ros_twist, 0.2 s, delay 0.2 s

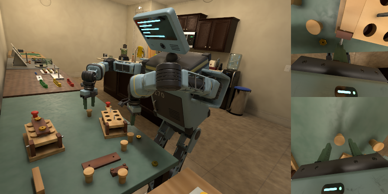R 450 -367 79, 0 0 -100, -93 -37 0, 55. L 321 -37 69, 0 0 -100, -29 -96 0, 0. Base. Camera 831 620 512, -64 -71 -31, -76 64 10

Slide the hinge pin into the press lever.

right_twist: {linear: {x: 0.000, y: 0.000, z: 0.000}, angular: {x: 0.00, y: 0.00, z: 0.00}}
right_gripper: {position: 0.055}
left_twist: {linear: {x: 0.025, y: -0.004, z: 0.000}, angular: {x: 0.00, y: 0.00, z: 0.00}}
left_gripper: {position: 0.000}
cmd_vel: {linear: {x: 0.000, y: 0.000}, angular: {z: 0.00}}
